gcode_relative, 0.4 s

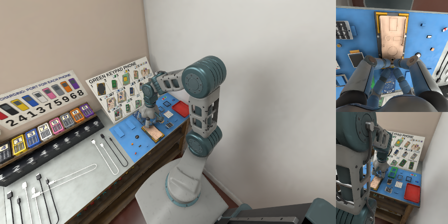R 443 -32 44, 6 19 -98, 57 80 19, 18, tips 0 -18 157, 18 0 157, 0 18 157, -18 0 157. Base. Camera 4 119 665, 54 -37 -76, -57 -82 0

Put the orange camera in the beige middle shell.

G91 G1 X-0.2 Y0.0 Z13.1
